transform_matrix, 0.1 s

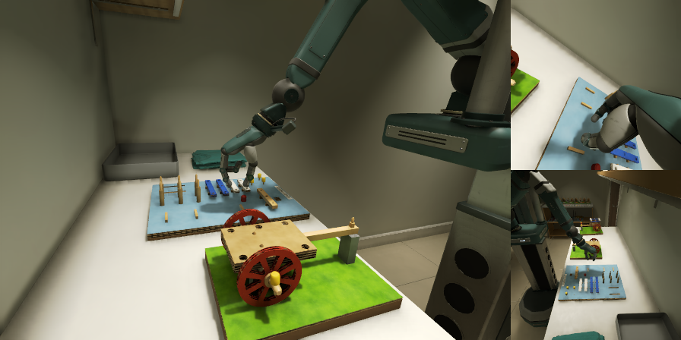R 209 551 108, -2 0 -100, 31 95 -1, 14, tips 15 26 124, 15 67 125, 7 44 75. Base. Camera -350 731 326, 88 -36 -30, -36 -93 5
matrix: -0.950 0.313 -0.021 0.209 0.313 0.950 -0.001 0.551 0.019 -0.008 -1.000 0.108; gripper: 0.014; thumb: 0.015 0.026 0.124; index: 0.015 0.067 0.125; middle: 0.007 0.044 0.075
base: 0.000 0.000 0.000

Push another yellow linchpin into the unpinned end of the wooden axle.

matrix: -0.918 0.395 -0.015 0.261 0.395 0.919 -0.002 0.530 0.013 -0.008 -1.000 0.104; gripper: 0.011; thumb: 0.015 0.027 0.124; index: 0.015 0.064 0.125; middle: 0.007 0.044 0.074
